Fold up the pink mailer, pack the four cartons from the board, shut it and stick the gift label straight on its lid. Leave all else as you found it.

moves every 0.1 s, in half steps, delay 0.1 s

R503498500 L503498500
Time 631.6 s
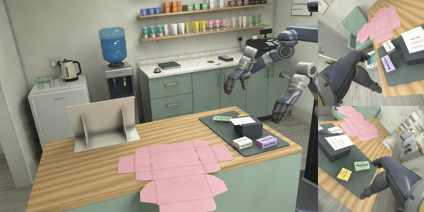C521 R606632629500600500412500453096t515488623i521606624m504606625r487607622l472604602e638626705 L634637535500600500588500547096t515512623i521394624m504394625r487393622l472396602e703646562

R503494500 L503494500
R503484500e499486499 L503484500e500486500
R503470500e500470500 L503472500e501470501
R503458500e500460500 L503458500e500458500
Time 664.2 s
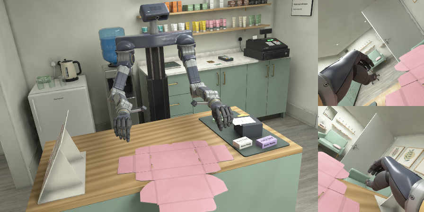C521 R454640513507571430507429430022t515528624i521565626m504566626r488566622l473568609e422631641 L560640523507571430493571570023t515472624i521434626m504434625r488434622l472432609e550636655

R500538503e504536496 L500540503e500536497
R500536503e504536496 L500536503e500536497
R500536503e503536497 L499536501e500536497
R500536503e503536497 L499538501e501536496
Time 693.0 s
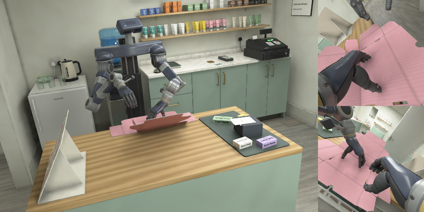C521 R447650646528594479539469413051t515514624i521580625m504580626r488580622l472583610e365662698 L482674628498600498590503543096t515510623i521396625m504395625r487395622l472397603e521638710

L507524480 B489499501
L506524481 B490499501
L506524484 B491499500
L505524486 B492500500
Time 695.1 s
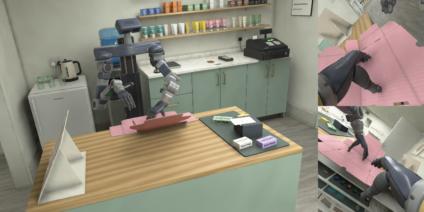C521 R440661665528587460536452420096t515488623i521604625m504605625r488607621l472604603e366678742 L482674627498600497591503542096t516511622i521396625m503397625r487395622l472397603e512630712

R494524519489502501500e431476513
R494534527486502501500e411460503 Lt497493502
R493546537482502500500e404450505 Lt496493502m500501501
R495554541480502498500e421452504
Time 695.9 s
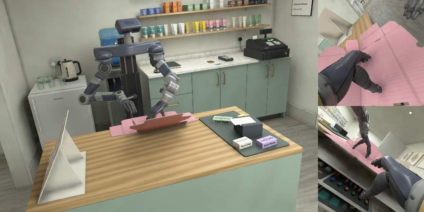C521 R442680677530573439533432434096t515488623i521604625m504606625r488607621l472603603e340664739 L482674627498600497591503542096t516511623i521396625m503397625r487395622l472397603e512630712

R559568497488496492500e552524461
R556554480493494496500e551524476 Lt495494501m500499501
R552544463497494497500 Lm500499501
R547536459499496499500 Lt494495500m500499501
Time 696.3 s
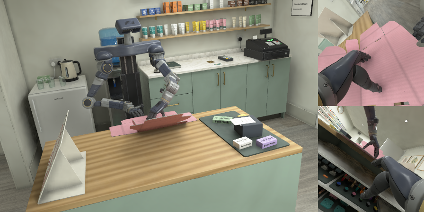C521 R455695676536565433531424443096t515488623i521604625m504606625r488607621l472603603e351669729 L482674627498600497590503543096t516510623i521396625m504397625r487395622l472397603e512630712

R531504477500498500500 Lm499498501
R515464498503498500500t500501500r500499500
R503438508506498503500 Lm499498500
R498428509509500505500t500502501i500501500m500498500r500498500l499500500
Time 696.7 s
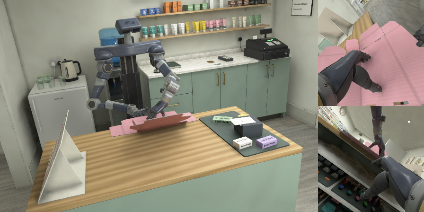C521 R463695672537565434532424443096t515488623i521604625m504606625r488607621l472603603e357672730 L482673627498600497590503543096t516510623i521396625m504396626r487395622l472397603e512630712

R497424497513500506500 Lt494495500
R501422484516498509500t500503501i500498500m500499499r500498500l500499501
R503432479518496510500i500498501e532516510 Lt494495501m501499500
R506446476518496510500t500504501i500496501m499497500r499500499l500498501 Lm502499500
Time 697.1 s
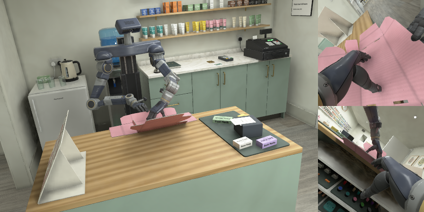C521 R462680671534574442536432436096t515490624i521604625m504603625r488600623l472601604e358673731 L482673627498600498590503543096t516509623i521396625m503395625r487395622l472397603e512630712

R506458473516496512500t500507501i500496501m500498500 Lm502499500
R504466471516494512500t500513503i500493502m500497501r499500499l500498501 Lt494495501
R505470467516494512500t501525502i500488502m500494501r500501499 Lt494495500m502500500
R508470461516496512500t501529500i500485501m500492500r500498499l500498501
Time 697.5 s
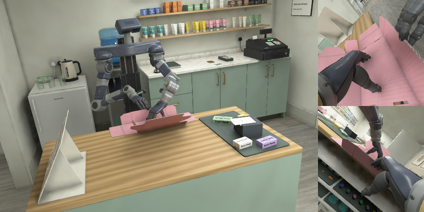C521 R463671667529584454544445429087t515498625i521599626m504600625r487597622l472598606e367675728 L482674627498600497590503543096t515510623i521396625m503395625r487395622l472397603e512630712

R511474458518496510500t502532497i500483501m500491500
R510478456519494512500t502525495i500486499m500491500
R509486449521494516500t499485499i500500498m500491500r500492500l500494502 Lm502501501
R509492449521492516500t498468501i500513498m500502500r500502500l500498501
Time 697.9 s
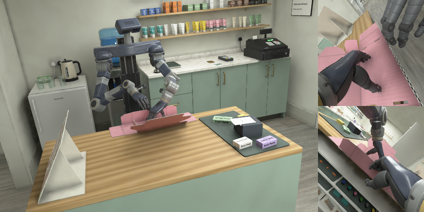C521 R465665659523592467552460424036t517533624i521579628m504590626r488590622l472596607e371666708 L482674627499600498590502543096t515510623i521396625m504394625r487395622l472397603e512630712

R501504484504498504500t498466501i500517499m500507500r500507500l500501500
R489516527485506489500t500494499i500499499m500496500r499500500l501496501e480538552 Lt494495501m502502501
R480520552475510483500t500497499i500501499m500501499r500506500l501499500e472564596
R476522554475510483500t500491499i500509499m500509499r500511499l500507497e478568623
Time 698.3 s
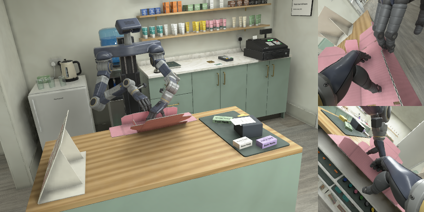C521 R466665657521593470554463424072t515503625i521591626m504591626r488590622l472593608e372664705 L482674627498600498590503543096t516510623i521396625m504395625r487395622l472397603e512630712

R466522547482510490500t500484500i500516500m500516500r500517499l499510496e480554627 Lm502502501
R454514539491508495500r500515498e471528601 Lt494495500
R449510535496506496500r499512499l499505497e445498552 Lm501502501
R438514533494506497500r499509499e404466505
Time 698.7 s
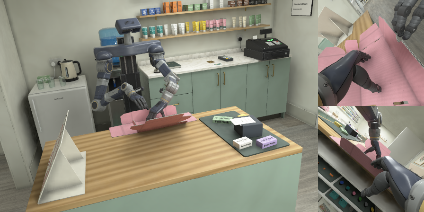C521 R458668668527586456545448427094t515493624i521602625m504601626r488603621l473600605e366675730 L482674627498600497590503543096t515510623i521396625m504395625r487395622l472397603e512630712

R425520529496506499500r500500501e382444496 Lm501503500
R414524509499504499500r500494501
R411526482497502497500r500493501
R411528468 Lm501504501
